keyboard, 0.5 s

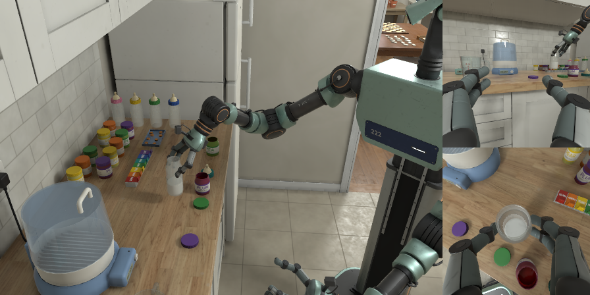R -154 703 1055, -58 77 -27, -40 2 92, 48, tips 0 -36 145, 12 29 146, -12 29 146. L 141 797 683, -90 -32 29, 29 5 96, 89, tips 0 54 145, 12 -53 147, -12 -53 147. Camera 1753, 0 51 86, 100 0 0

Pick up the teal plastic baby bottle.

R> d80 f4 s120 k1 q20 x15
